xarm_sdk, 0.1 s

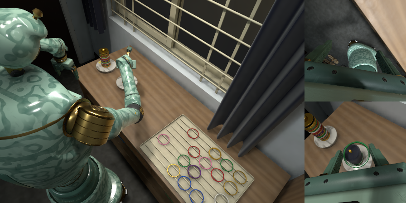R 651 -6 187, 66 32 -68, 44 -90 1, 66. L 423 280 166, 1 0 -100, 17 -98 0, 110. Base. Camera -132 -501 980, 58 23 -78, 42 -90 5
right.set_servo_cartesian([651.3, -6.1, 187.4, 179.5, -47.2, 26.7])
right.set_gripper_position(510)
left.set_servo_cartesian([423.0, 279.7, 165.6, -179.9, -0.5, 10.0])
left.set_gripper_position(850)
base.move(0.0, 0.0, 0.0)

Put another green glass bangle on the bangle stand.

right.set_servo_cartesian([659.1, 15.2, 186.8, 180.2, -47.3, 29.7])
right.set_gripper_position(494)
left.set_servo_cartesian([422.8, 279.4, 165.4, -180.0, -0.5, 10.0])
